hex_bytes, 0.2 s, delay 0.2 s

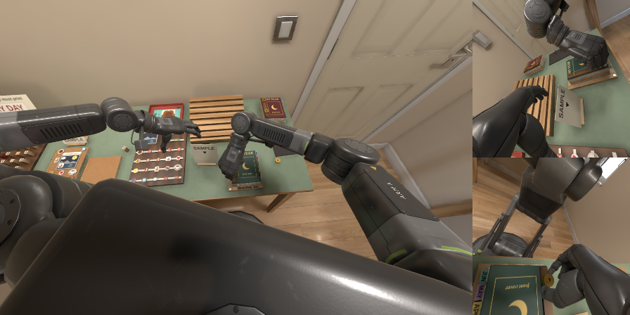R -6 591 241, 0 100 0, -46 0 -89, 12, tips 15 28 124, 15 65 125, 7 43 74, -10 40 66, -21 40 60. L -204 505 329, 1 100 0, -87 1 -49, 96, tips 15 23 116, 22 -117 117, 4 -117 119, -13 -118 115, -28 -113 96. Base. Head 17 62. Camera 669, 0 88 47, 100 0 0

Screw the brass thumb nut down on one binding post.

7F87FD8087FB806B0CFFF8078517E98127A37DD8017FF7E48027FE7DD8018017E47FB806802800800800000800800800800800800800800800800800800800800800800800800800800
